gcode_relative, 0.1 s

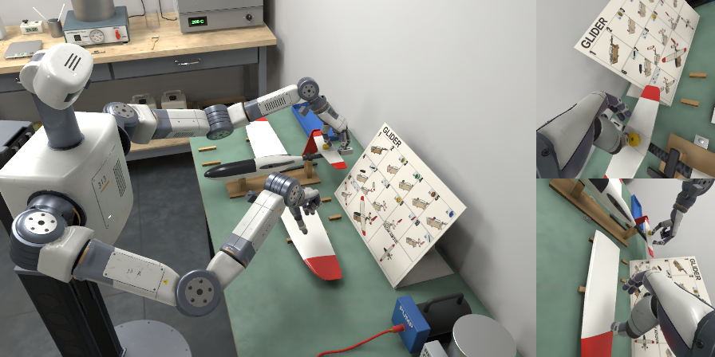R 618 125 116, 34 -6 -94, 15 99 -1, 64, tips 15 7 125, 23 86 125, 6 86 125, -10 40 66, -21 39 60. L 699 486 132, 1 1 -100, -96 28 -1, 25, tips 4 -32 122, 24 -72 126, 6 -72 125, -10 -40 66, -21 -39 59. Base. Camera 600 -806 1000, -8 78 -62, 100 9 -1

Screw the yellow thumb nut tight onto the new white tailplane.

T2 G91 G1 X-1.8 Y2.1 Z-0.1 A0.0 B0.0 C0.0 S34.0
T2 M100 (thumb) 1.0 1.3 -0.3
